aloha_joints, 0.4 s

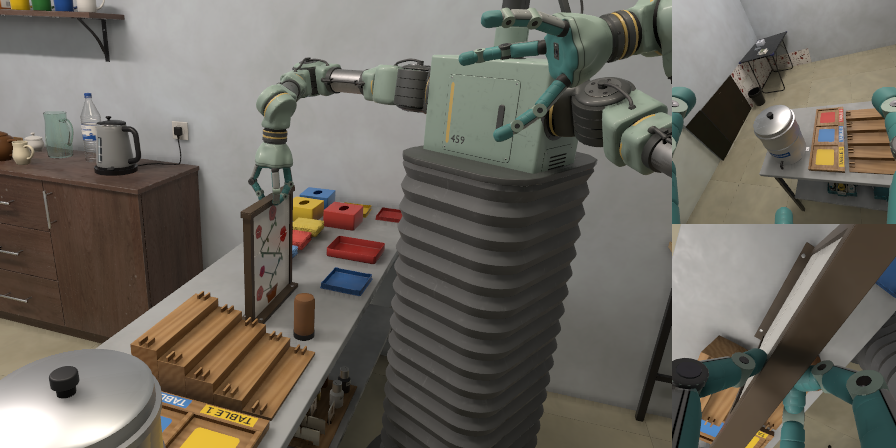R joints 95 90 -106 130 -129 97 71, 309 -433 295, 4 -2 -100, -50 86 -4, 17, tips 0 -23 145, 4 13 140, -5 13 140. L joints 59 59 -3 141 -122 93 -77, 423 210 656, 74 -61 -29, -59 -79 15, 142, tips 0 82 147, 71 -41 147, -71 -41 147. Torso joints 497. Base. Camera 1033 602 694, -63 -69 -34, -75 66 4
[1.029, 1.024, -0.061, 2.453, -2.135, 1.626, -1.339, 1.00, 0.000, 0.082, 0.147, 0.071, -0.041, 0.147, -0.071, -0.041, 0.147, 1.661, 1.579, -1.851, 2.275, -2.257, 1.688, 1.245, 0.12, 0.000, -0.023, 0.145, 0.004, 0.013, 0.140, -0.005, 0.013, 0.140, 0.497, 0.000, 0.000, 0.000]

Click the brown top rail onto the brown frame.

[1.028, 1.025, -0.059, 2.455, -2.135, 1.626, -1.338, 1.00, 0.000, 0.082, 0.147, 0.071, -0.041, 0.147, -0.071, -0.041, 0.147, 1.656, 1.578, -1.853, 2.267, -2.247, 1.681, 1.238, 0.09, 0.000, -0.023, 0.145, 0.004, 0.013, 0.140, -0.005, 0.013, 0.140, 0.497, 0.000, 0.000, -0.001]
